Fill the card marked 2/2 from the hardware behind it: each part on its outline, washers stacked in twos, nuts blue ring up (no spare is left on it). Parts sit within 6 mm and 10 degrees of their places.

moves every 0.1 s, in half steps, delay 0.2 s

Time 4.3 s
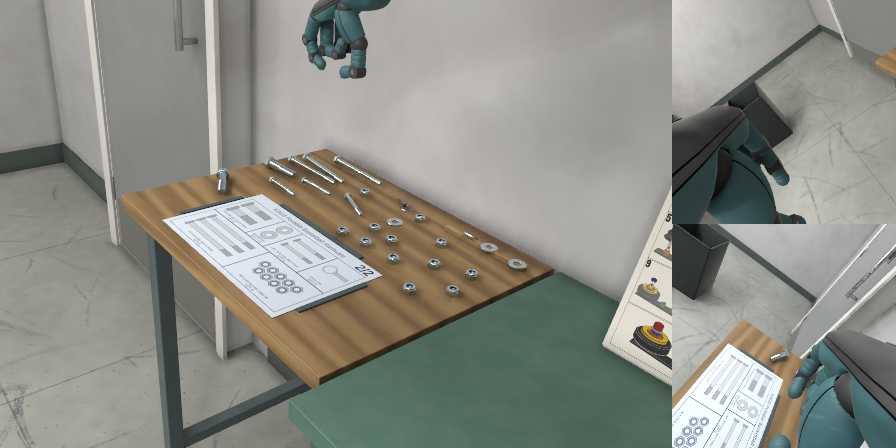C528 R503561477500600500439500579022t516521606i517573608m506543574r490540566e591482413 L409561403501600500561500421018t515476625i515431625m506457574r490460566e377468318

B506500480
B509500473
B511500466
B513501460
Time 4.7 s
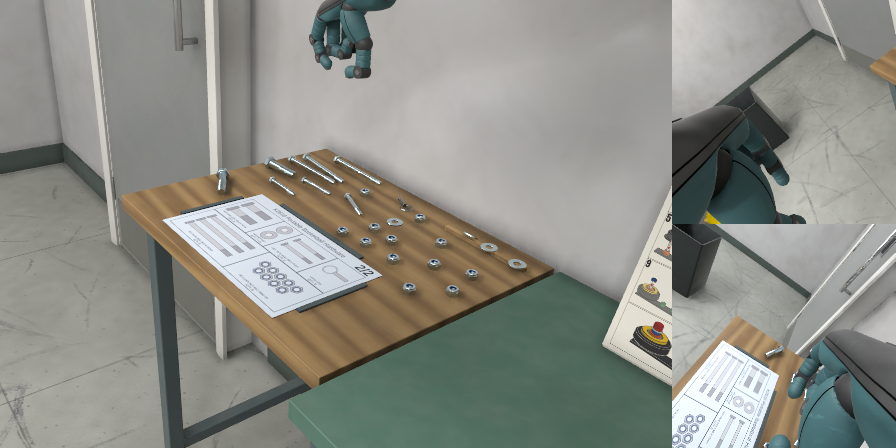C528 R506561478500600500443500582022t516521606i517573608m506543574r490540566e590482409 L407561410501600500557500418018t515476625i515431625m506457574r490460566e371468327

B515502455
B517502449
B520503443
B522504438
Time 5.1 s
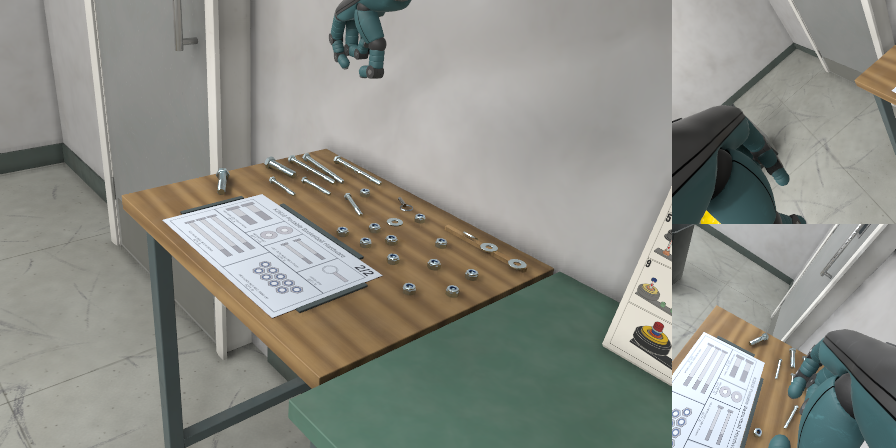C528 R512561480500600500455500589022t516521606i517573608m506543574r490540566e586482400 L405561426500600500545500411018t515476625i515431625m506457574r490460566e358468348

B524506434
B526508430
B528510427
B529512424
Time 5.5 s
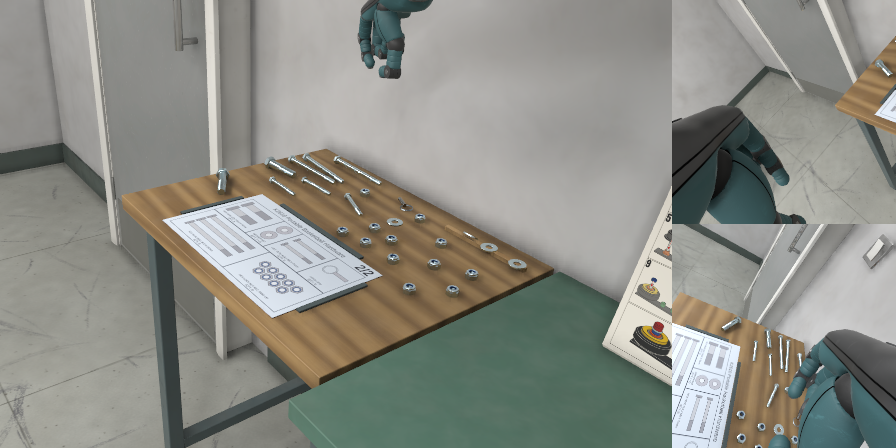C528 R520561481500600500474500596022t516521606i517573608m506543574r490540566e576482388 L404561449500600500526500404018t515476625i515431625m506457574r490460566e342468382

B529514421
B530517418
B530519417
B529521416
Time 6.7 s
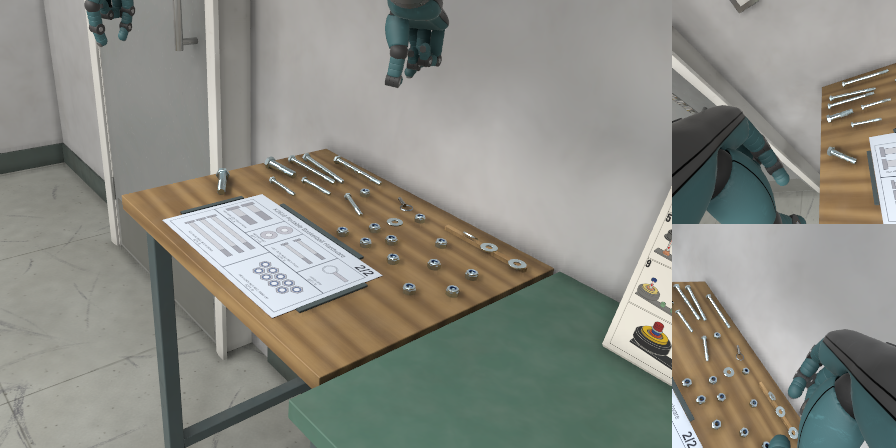C528 R525561469500600500546500589022t516521606i517573608m506543574r490540566e504482362 L418561524500600500454500411018t515476625i515431625m506457574r490460566e328468516

B510524431
B508523436
B506521441
B504519445
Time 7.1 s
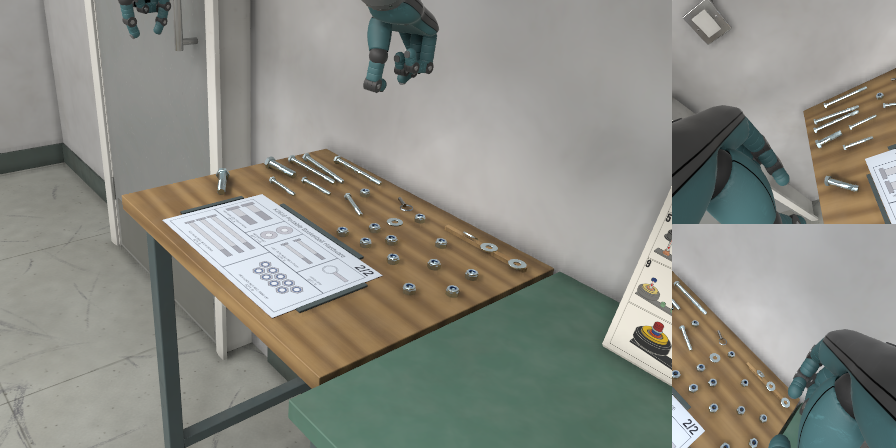C528 R521561461500600500564500577022t516521606i517573608m506543574r490540566e477482362 L428561538500600499436500423018t515476625i515431625m506457574r490460566e338468550

B502516450
B502514456
B502512463
B500510469
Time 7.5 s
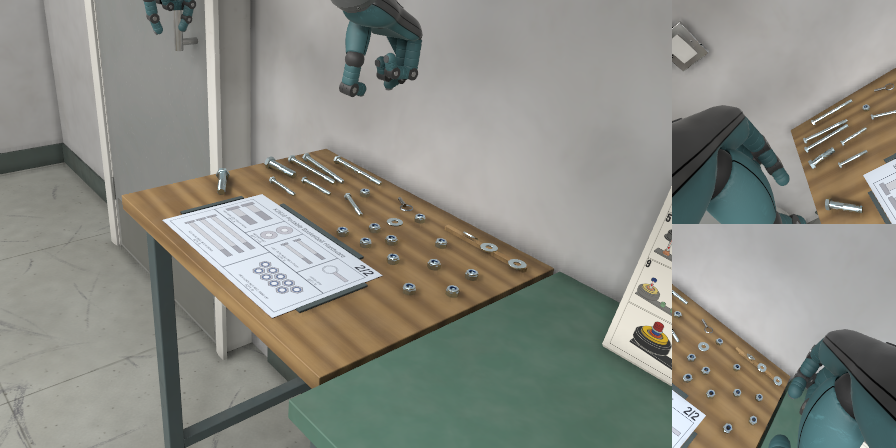C528 R515561455500600500575500566022t516521606i517573608m506543574r490540566e457482363 L435561544500600499425500434018t515476625i515431625m506457574r490460566e348468570

B500508475
B501506482
B500503488
hold
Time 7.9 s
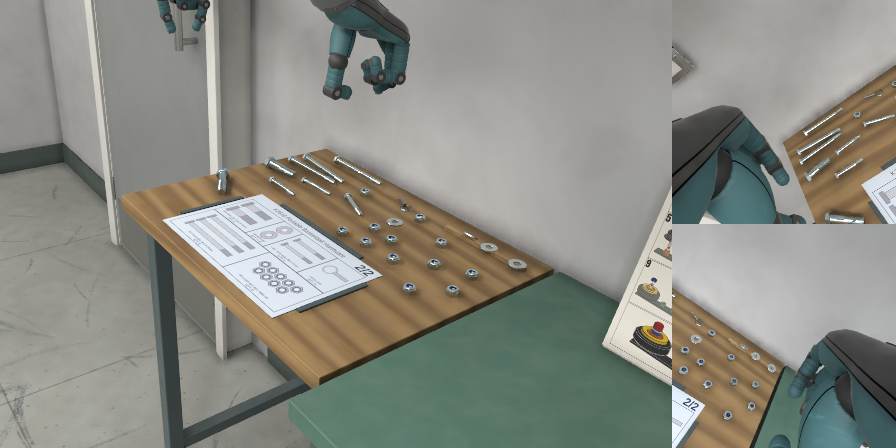C528 R512561452500600500580500560022t516521606i517573608m506543574r490540566e447482365 L440561548500600500420500440018t515476625i515431625m506457574r490460566e355468580

hold
hold
hold
hold
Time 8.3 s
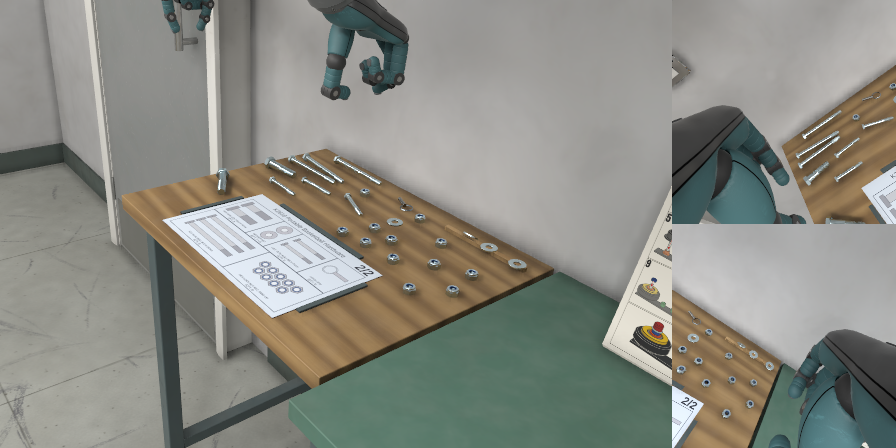C528 R512561451500600500580500560022t516521606i517573608m506543574r490540566e446482365 L440561547500600499420500440018t515476625i515431625m506457574r490460566e355468581

hold
R500506500 L500506500
R500516500e500516500 L500516500e500516500
R500530500e500532500 L500530500e500530502
R500540500e500542500 L500540500e500540500
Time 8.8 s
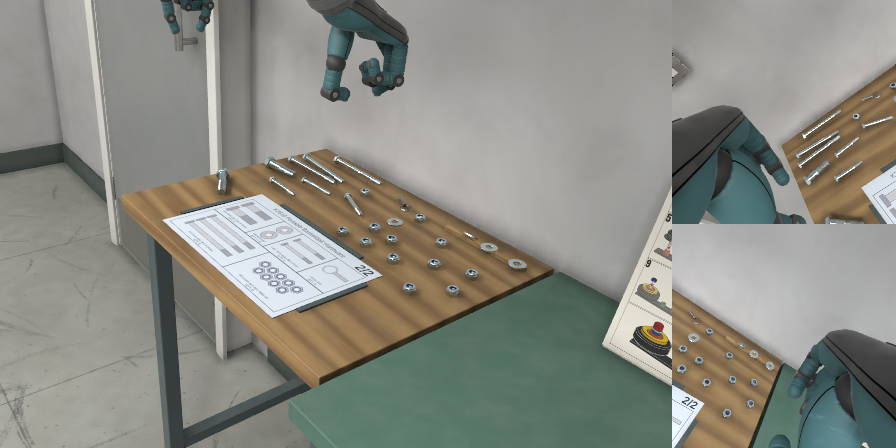C528 R512563451500600500580500560022t516521606i517573608m506543574r490540566e446483365 L440563547500600499420500440018t515476625i515431625m506457574r490460566e355470580

R500548500e500544502 L500548500e500546496
R500550500e500544502 L500550500e500546496
R500544500e500540500 L500544500e500542500
R500540500e500540500 L500538500e500540500
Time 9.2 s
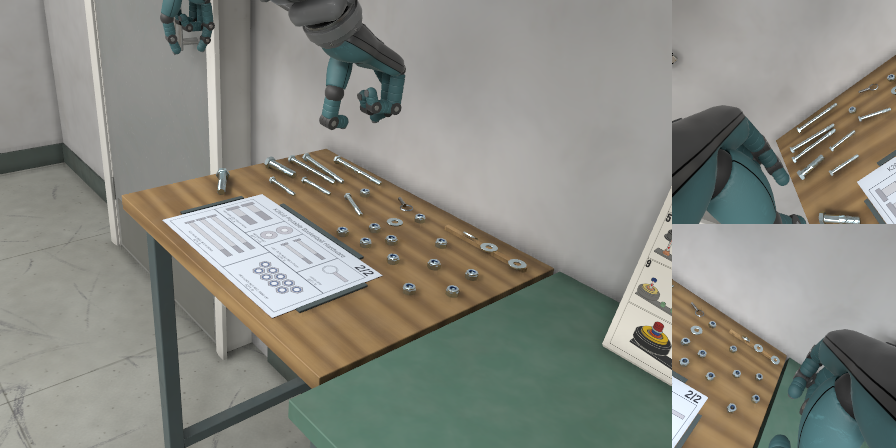C528 R512574451500600500580500560022t516521606i517573608m506543574r490540566e446493365 L440574547500600499420500440018t515476625i515431625m506457574r490460566e355479580

R500540500e500540500 L500540500e500540500
R500538500e500538500 L500538500e500538502
R500536500e500538500 L500538500e500538500
R500538500e500540500 L500540500e500540500
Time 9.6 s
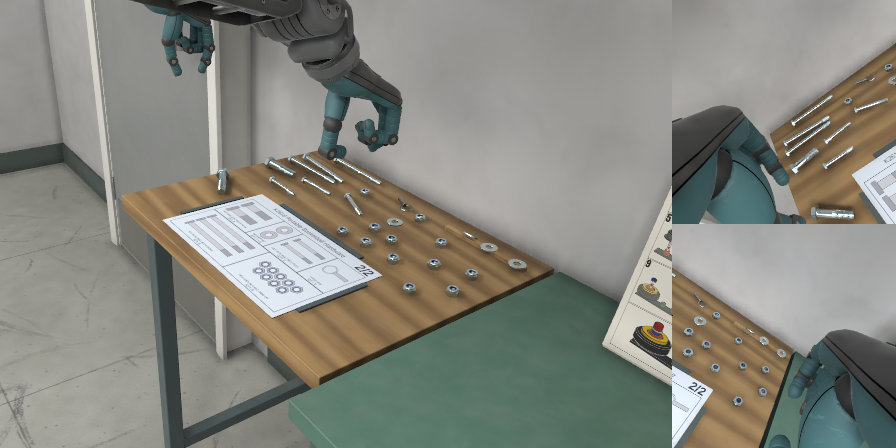C528 R512582451500600500580500560022t516521606i517573608m506543574r490540566e446501365 L440582547500600499420500440018t515476625i515431625m506457574r490460566e355488580

R500540500e500540500 L500540500e500540500
R500538500e500538500 L500536500e500538500
R500538500e500538500 L500538500e500538500
R498538500e500538500 L500538500e500538500
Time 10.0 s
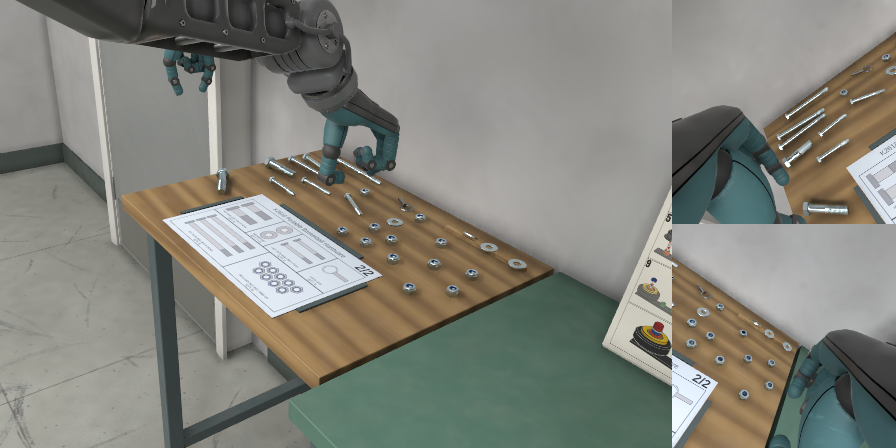C528 R512590451500600500580500560022t516521606i517573608m506543574r490540566e446510365 L440590547500600499420500440018t515476625i515431625m506457574r490460566e355497580

R500538500e500538500 L500538500e500538500
R500534500e500538498 L500534500e500536502
R500528500e500536496 L500528500e500532506
R500516500e500524496 L500516500e500520504
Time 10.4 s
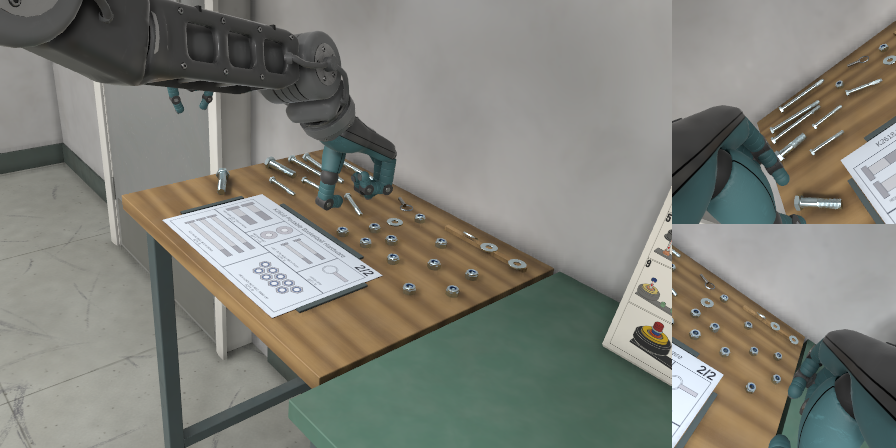C528 R512598451500600500580500560022t516521606i517573608m506543574r490540566e446518365 L440598547500600499420500440018t515476625i515431625m506457574r490460566e355505580

hold
L500500500
hold
hold
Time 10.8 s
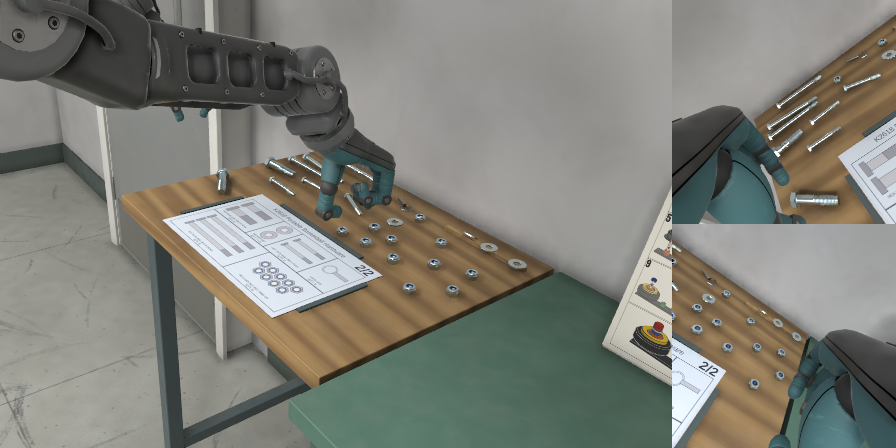C528 R512600451500600500580500560022t516521606i517573608m506543574r490540566e446521365 L440600547500600499420500440018t515476625i515431625m506457574r490460566e355507581

hold
R500500504
R498498516504498500500e510506500
R495494532508498502500e522512498
R491490546510496504500e534520499
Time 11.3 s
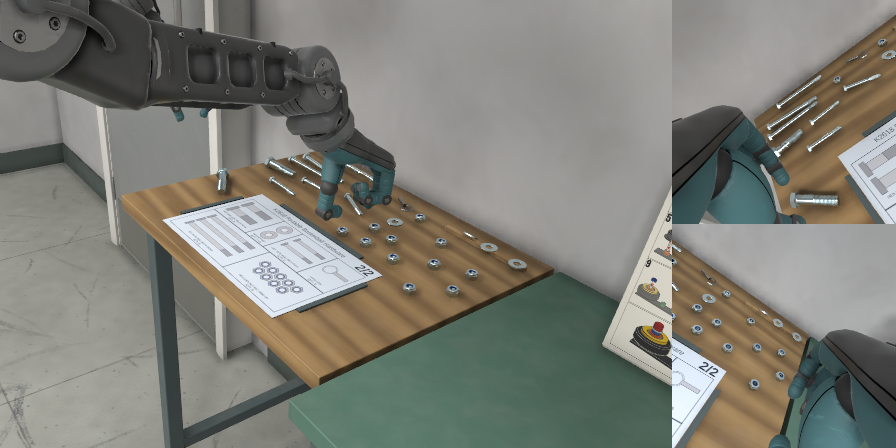C528 R512600453500600501580499560022t516521606i517573608m506543574r490540566e446522365 L440600547500600499420500440018t515476625i515431625m506457574r490460566e355507581

R487486560512494504500e544526499
R483484570514492504500e556530501
R477482574514490506500e568530501
R471480575514490506500e578530503
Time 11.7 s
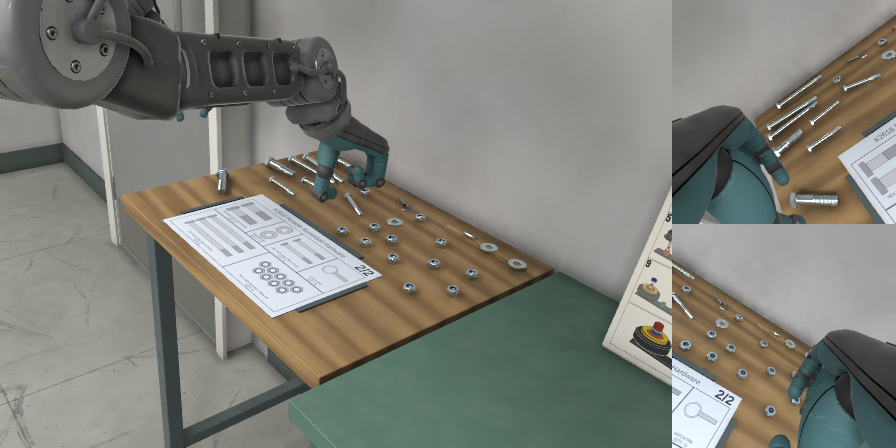C528 R509597466497599510577496563022t516521606i517573608m506543574r490540566e455527365 L440600547500600500420500440018t515476625i515431625m506457574r490460566e355507581

R467480569514488506500e586526504
R463482561512488508500e594522504
R463486547508488508500e600516506
R465492533504488506500e604506508
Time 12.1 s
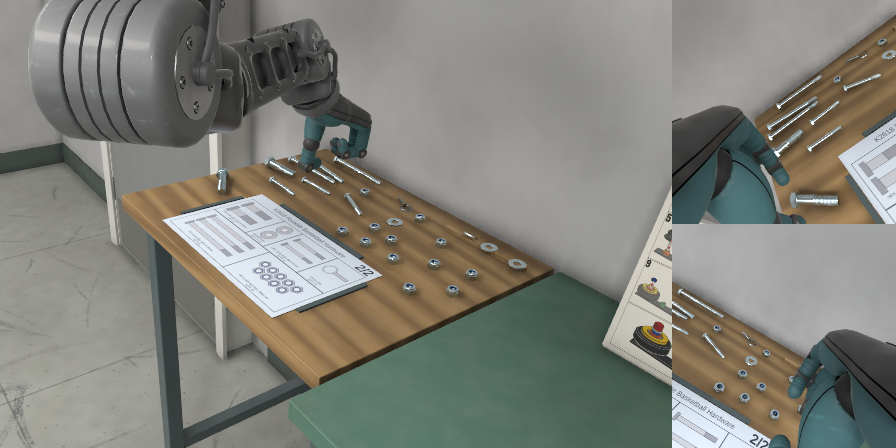C528 R502593481492598519572493569022t516521606i517573608m506543574r490540566e473533366 L440600547500600500420500440018t515476625i515431625m506457574r490460566e355507581

R468498515502490504500e608494508
R476506498498492502500e606486508
R486512482494494500500e602478508
R497516468492498500500e596466508
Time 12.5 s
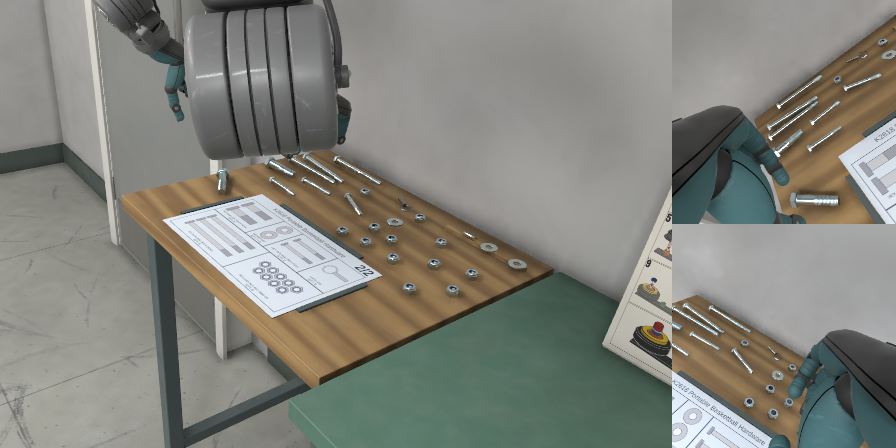C528 R495592485488597519567494574022t516521606i517573608m506543574r490540566e496533368 L440600547500600499420500440018t515476625i515431625m506457574r490460566e355507581

R511520456490502498500e588458504
R521522446488504496500e578454505
R529522441486508494500e566452503
R537518439488510494500e556448499
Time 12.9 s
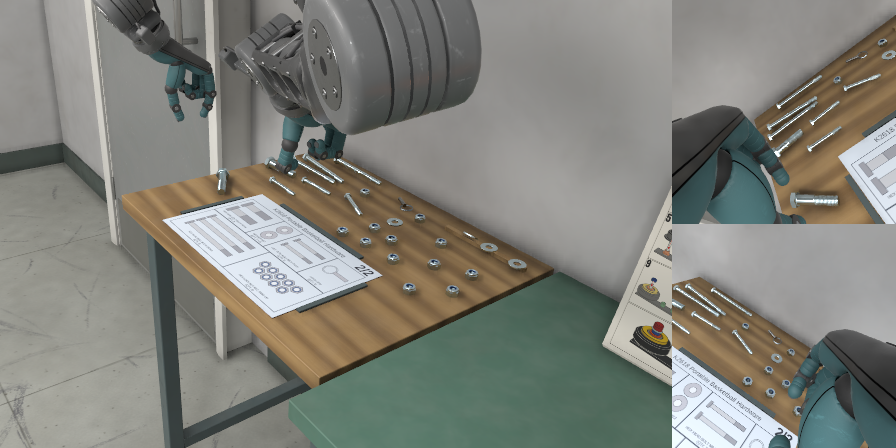C528 R497597475490599511568499573022t516521606i517573608m506543574r490540566e515524369 L440600547500600499420500440018t515476625i515431625m506457574r490460566e355507581

R541514439490510494500e546448497
R543512439490512492500e538452495
R539508445490512492500e528458495
R533506453492512494500e520466496
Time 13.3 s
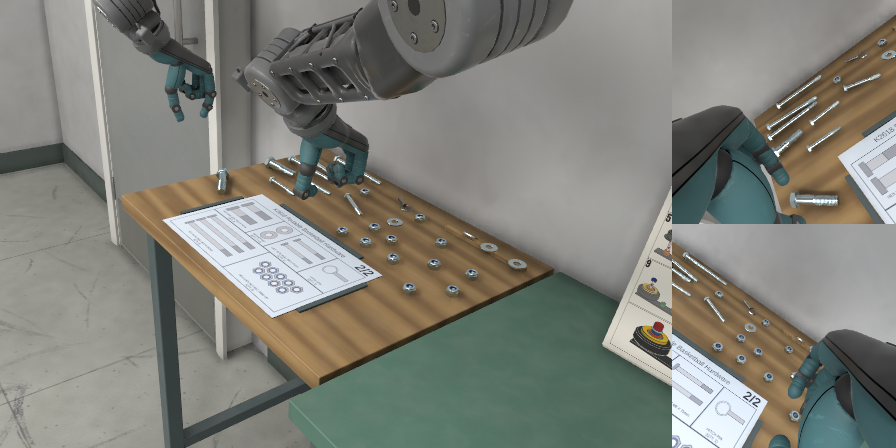C528 R505600463495600505573500568022t516521606i517573608m506543574r490540566e526513368 L440600547500600499420500440018t515476625i515431625m506457574r490460566e355507581

R529502461494510494500e514472496
R521500472496508496500e510478496
R514500482498504498500e504486498
Re502494500
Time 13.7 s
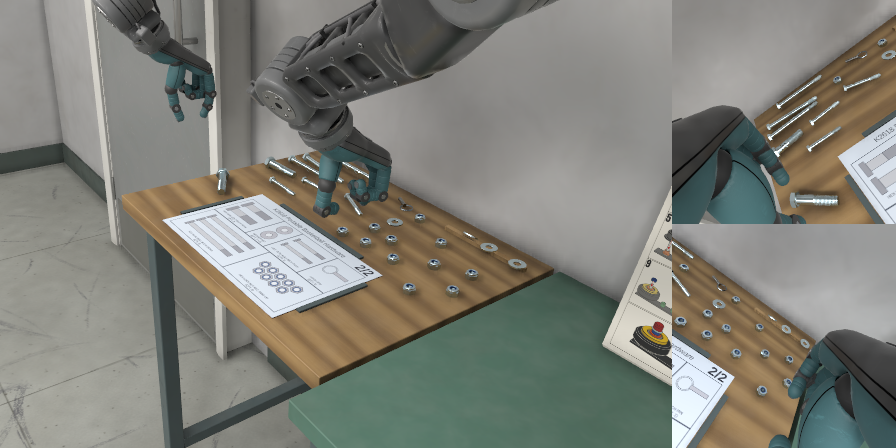C528 R512600453499600500579500562022t516521606i517573608m506543574r490540566e529507367 L440600547500600499420500440018t515476625i515431625m506457574r490460566e355507581

hold
hold
hold
hold
R500506500e500506500 L500506500e500506500
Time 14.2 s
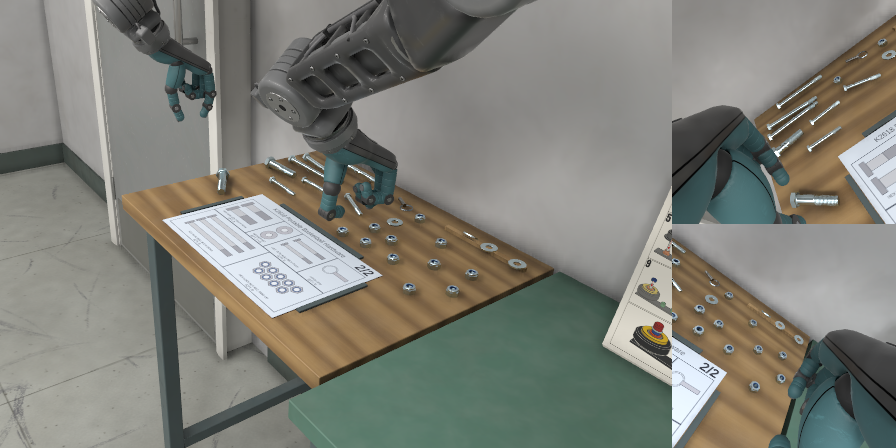C528 R512600453500600500579500562022t516521606i517573608m506543574r490540566e529506367 L440600547500600499420500440018t515476625i515431625m506457574r490460566e355507581

R500520500e500522500 L500520500e500520500
R500536500e500536500 L500536500e500536500
R500542500e500544500 L500542500e500542500
R500540500e500542500 L500540500e500540502
R500528500e500532500 L500530500e500530502
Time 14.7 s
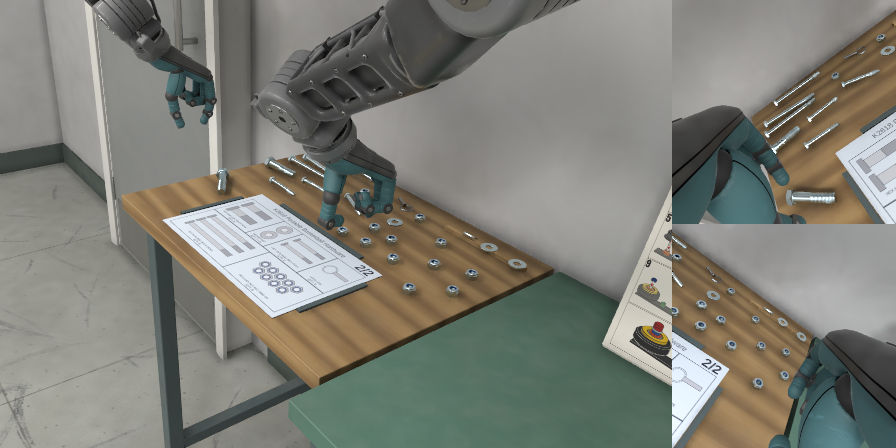C528 R512607453500600500578500562022t516521606i517573608m506543574r490540566e529513367 L440607547500600499420500440018t515476625i515431625m506457574r490460566e355514580

R500512500
hold
hold
hold
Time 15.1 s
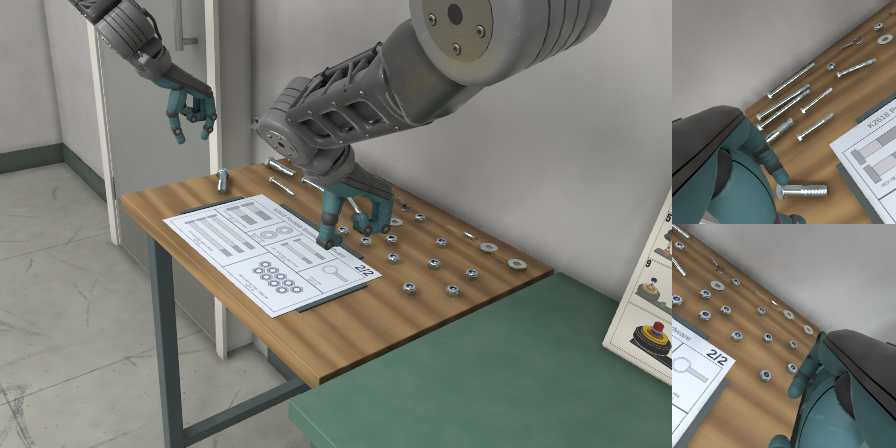C528 R512611453500600500578500562022t516521606i517573608m506543574r490540566e529516367 L440611547500600500420500440018t515476625i515431625m506457574r490460566e355518581

L500502502500502500500
L502510510500508500500
L504522520500516500500
L505532530500524500500
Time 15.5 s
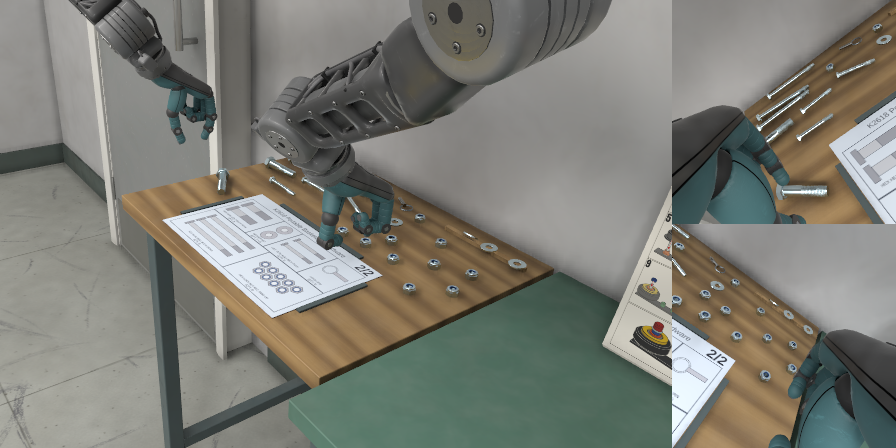C528 R512611453500600500578500562022t516521606i517573608m506543574r490540566e529516367 L441612549500600500417500444018t515476625i515431625m506457574r490460566e356517581

L507538536500530500500
L507540538500532500500
L507540536500532500500
L507540538500532500500
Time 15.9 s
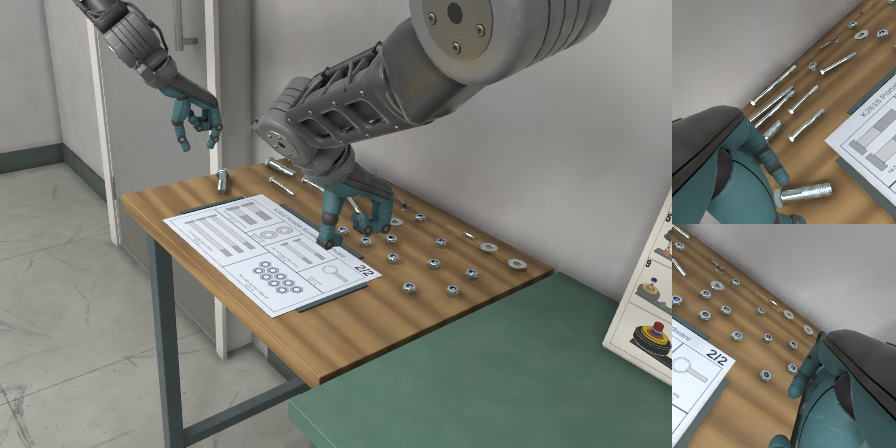C528 R512611453500600500578500562022t516521606i517573608m506543574r490540566e529516367 L442620555500600500408500461018t515476625i515431625m506457574r490460566e357515583

L507538536500530500500
L507536530500528500500
L504532522500524500500
L502520512
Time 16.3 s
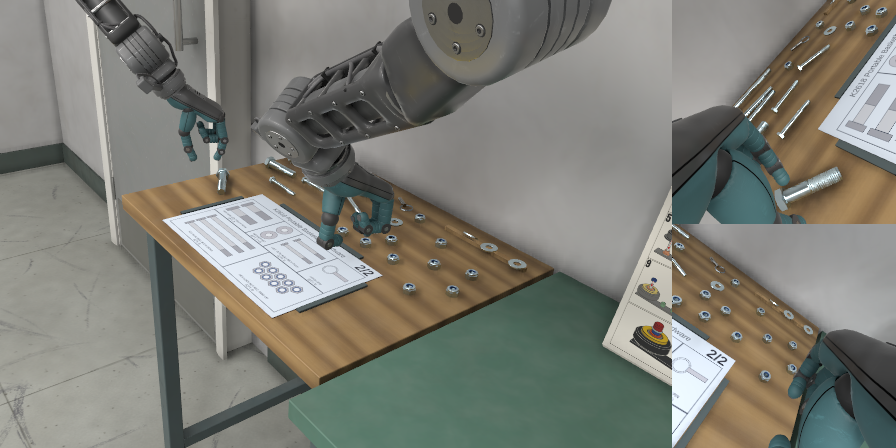C528 R512611453500600500578500562022t516521606i517573608m506543574r490540566e529516367 L443628563500600500401500483018t515476625i515431625m506457574r490460566e359516585

L500506504500504500500
hold
hold
L502500500
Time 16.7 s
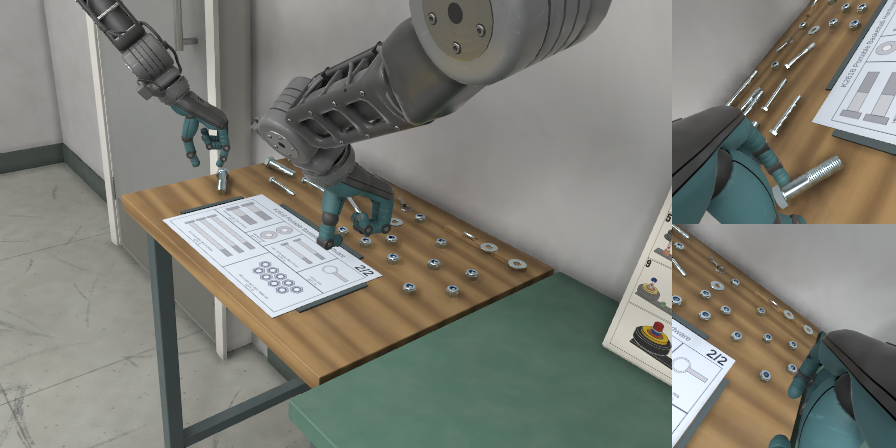C528 R512611453500600500578500562022t516521606i517573608m506543574r490540566e529516367 L443630564500600500401500489018t515476625i515431625m506457574r490460566e360517585

L504502498
L508502498
L510502498
L512504500
L512504498
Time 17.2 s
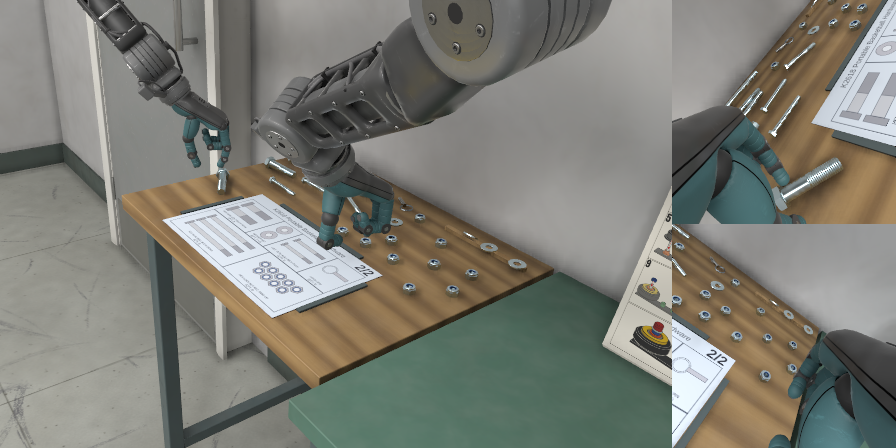C528 R512611453500600500578500562022t516521606i517573608m506543574r490540566e529516367 L445631564500600500401500489018t515476625i515431625m506457574r490460566e361518585

L510502498
L510502498
L510504498
L510504498
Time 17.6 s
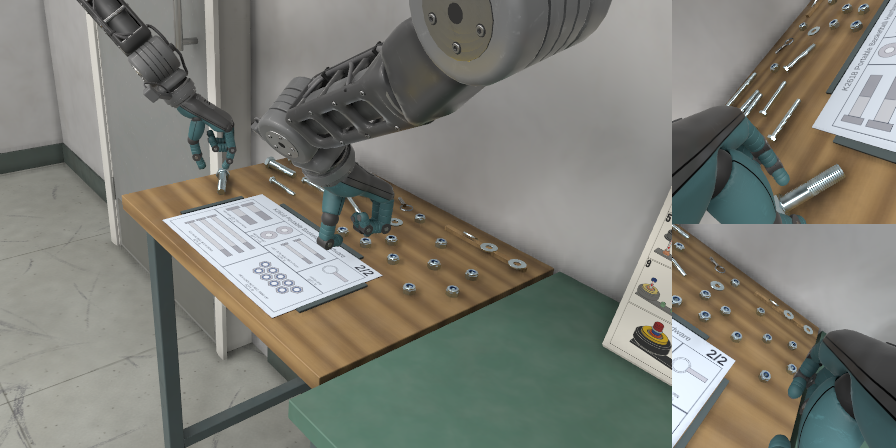C528 R512611453500600500578500562022t516521606i517573608m506543574r490540566e529516367 L447631564500600500401500489018t515476625i515431625m506457574r490460566e362520584

L510504498
L510506498
L508508500
L506508500
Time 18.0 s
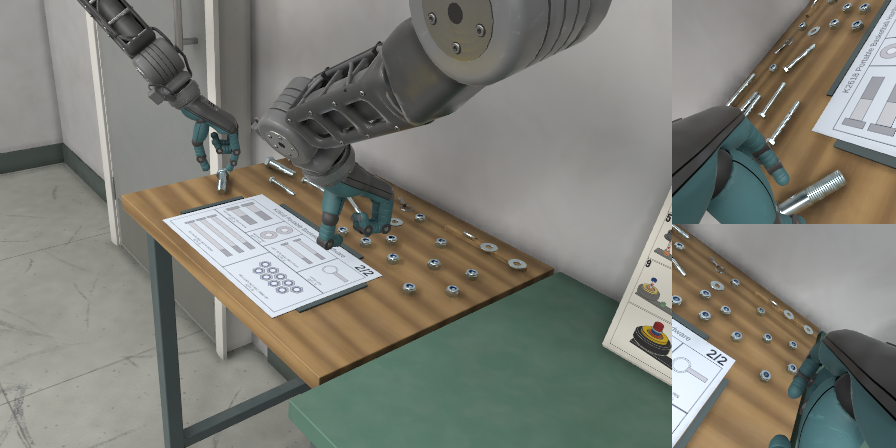C528 R512611453500600500578500562022t516521606i517573608m506543574r490540566e529516367 L449633563500600500401500489018t515476625i515431625m506457574r490460566e363522584

L504510498
L504510498
L502510500
L500510502
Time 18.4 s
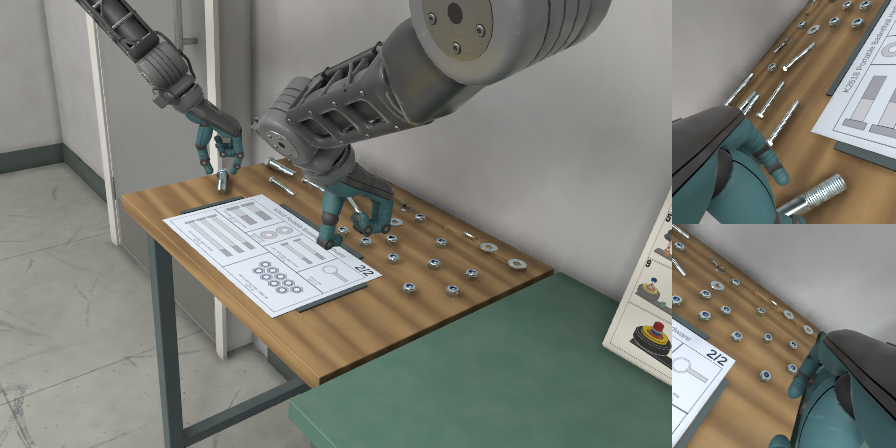C528 R512611453500600500578500562022t516521606i517573608m506543574r490540566e529516367 L450634563500600500401500489018t515476625i515431625m506457574r490460566e364524583

L500512500
L500512498
L500512500
L500510502
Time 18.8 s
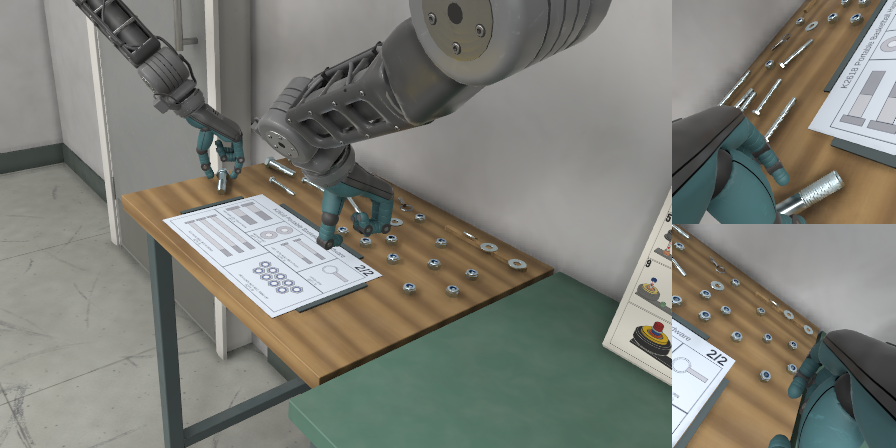C528 R512611453500600500578500562022t516521606i517573608m506543574r490540566e529516367 L451637563500600500401500489018t515476625i515431625m506457574r490460566e364526583

L500510500
L500512498
L500512500
L500510500
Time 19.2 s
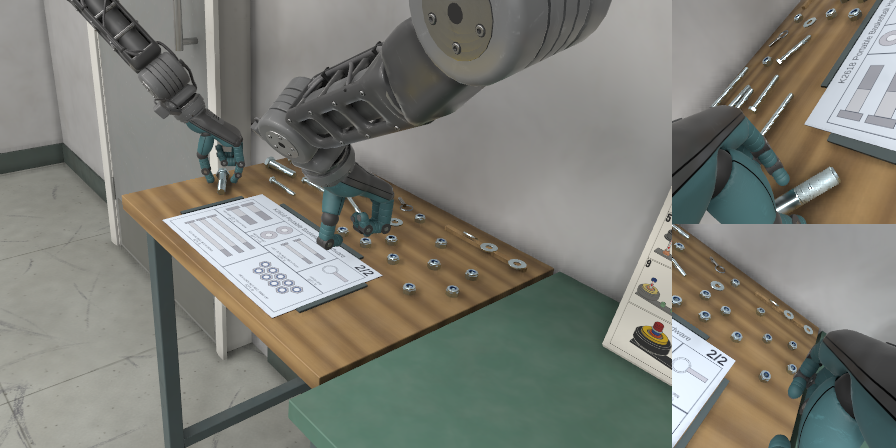C528 R512611453500600500578500562022t516521606i517573608m506543574r490540566e529516367 L451639563500600500401500489018t515476625i515431625m506457574r490460566e365528582

L500500500
Lt500499500
Li499499500
hold
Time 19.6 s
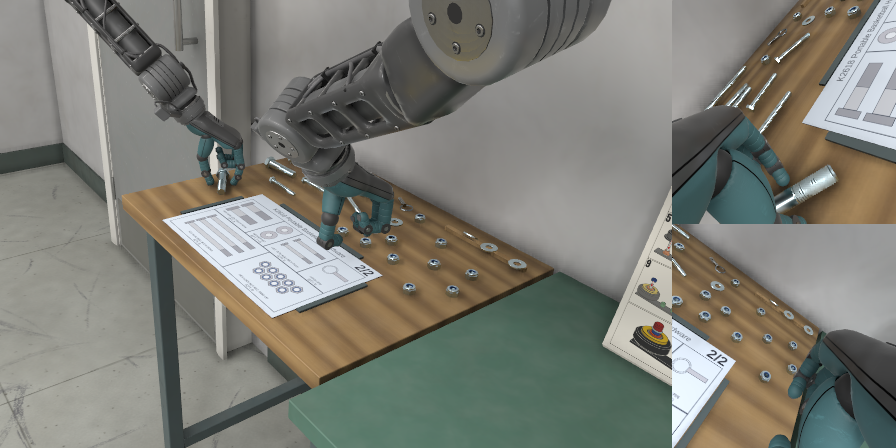C528 R512611453500600500578500562022t516521606i517573608m506543574r490540566e529516367 L451640563500600500401500489018t515477625i515431625m506457574r490460566e365528582

Li500499500
hold
Lt500494500i500504500
hold
Lt500494500i500504500
Lt500495500i500505500
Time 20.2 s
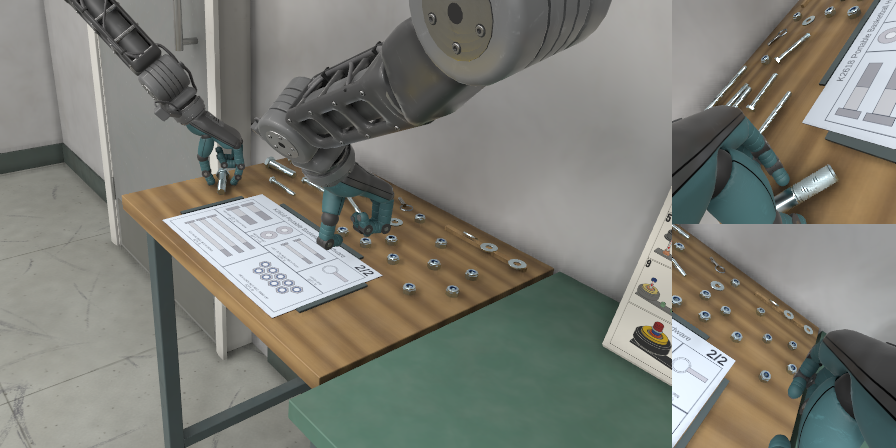C528 R512611453500600500578500562022t516521606i517573608m506543574r490540566e529516367 L451640563500600500401500489013t515473625i515433625m506457574r490460566e365528582

Lt500495500
Lt500495500i500505500
Lt500494500i500505500
Lt500494499i500505500
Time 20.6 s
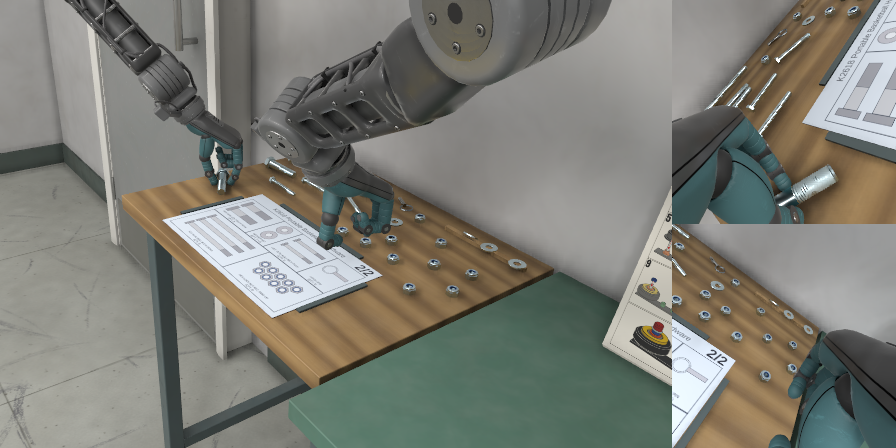C528 R512611453500600500578500562022t516521606i517573608m506543574r490540566e529516367 L451639563500600500401500489006t515468625i515438625m506457574r490460566e365528582

L500502500t500496498i500503499
Lt501491497i501507497m500500498r500500498
Lt501486495i502512495m500500497r500500497
Lt502485495i503514495m500500497r500500497
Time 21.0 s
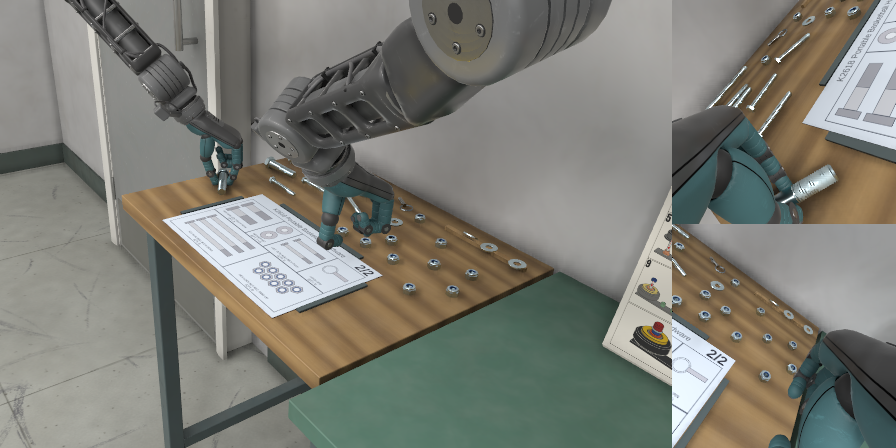C528 R512611453500600500578500562022t516521606i517573608m506543574r490540566e529516367 L451640563500600500401500489003t515466624i516440625m506457573r490460565e365528582

L500494500m500500497r500500497
L500482500m500500497r500500497
L506470492500494500500i501514495m500500497r500500497
L516462480500484500500m500500497r500500497
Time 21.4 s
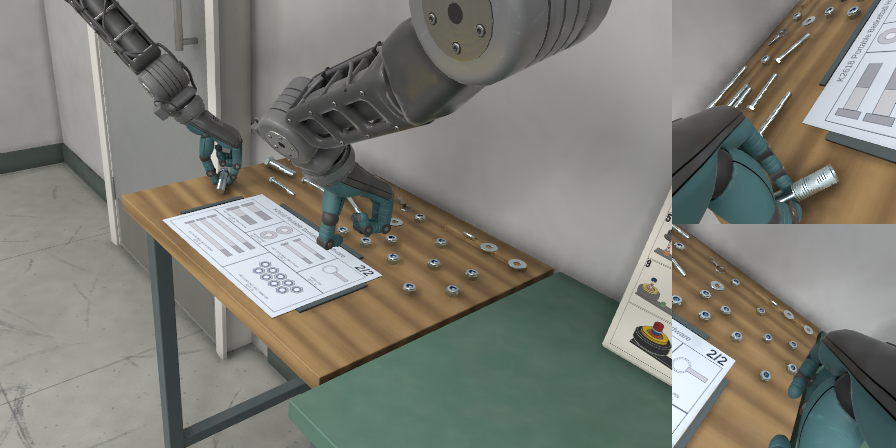C528 R512611453500600500578500562022t516521606i517573608m506543574r490540566e529516367 L451638563500600500401500489002t515465624i517440625m506456570r490460562e364527582

L527466465500476500500
L537482451500470500500m500500497r500499497
L543496443500468500500
L543502441500466500500m500500497
